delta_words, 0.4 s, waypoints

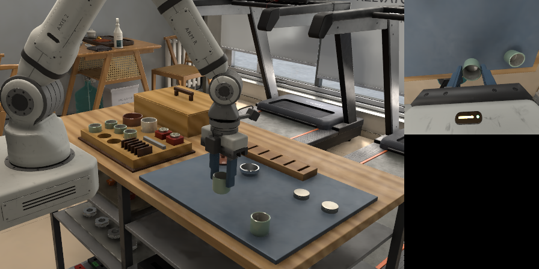R 58 457 919, 0 100 1, 66 0 -75, 43. Base. Camera 554, 1 35 94, 100 -2 0

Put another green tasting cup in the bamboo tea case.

R left 93 up 15 away 116 tipaway 0 close 5
